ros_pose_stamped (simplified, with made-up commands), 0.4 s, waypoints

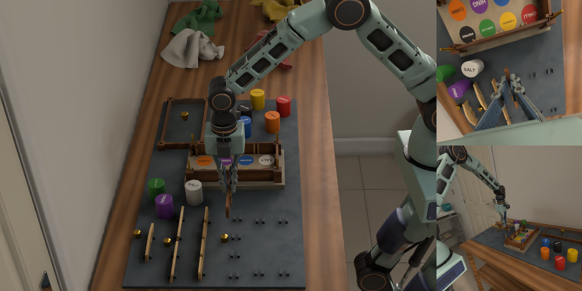R 547 -20 106, 0 0 -100, -99 10 0, 7. Base. Camera 548 1333 1261, 1 -80 -60, -100 4 -7
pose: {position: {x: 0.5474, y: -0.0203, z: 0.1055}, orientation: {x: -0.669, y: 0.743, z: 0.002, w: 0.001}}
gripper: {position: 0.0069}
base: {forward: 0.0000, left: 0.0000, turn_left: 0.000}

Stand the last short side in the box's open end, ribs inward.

pose: {position: {x: 0.6070, y: -0.1727, z: 0.1298}, orientation: {x: -0.669, y: 0.743, z: 0.002, w: 0.001}}
gripper: {position: 0.0001}
base: {forward: -0.0001, left: 0.0000, turn_left: 0.000}
